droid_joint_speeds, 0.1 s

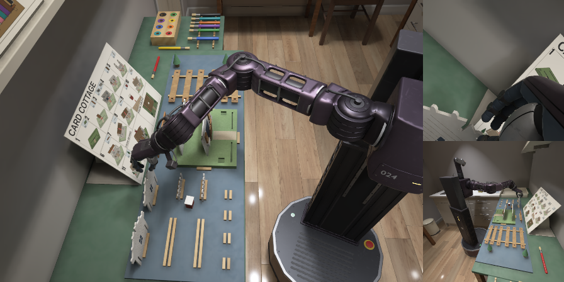R joints 89 106 -90 97 51 -68 67, 318 -640 148, 4 -10 -99, 37 -92 11, 14, tips 13 26 104, 20 53 106, 5 53 105, -8 34 55, -18 33 50. Torso joints 661. Base. Camera 639 -241 877, -53 -29 -80, -43 90 -5

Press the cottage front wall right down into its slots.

[0.00, 0.00, 0.00, 0.00, 0.00, 0.00, 0.00, 0.82, 0.000, 0.000, 0.000, 0.000, 0.000, 0.000, 0.000, 0.000, 0.000, 0.000, 0.000, 0.000, 0.000, 0.000, 0.000, 0.000, 0.000, 0.000, 0.00]
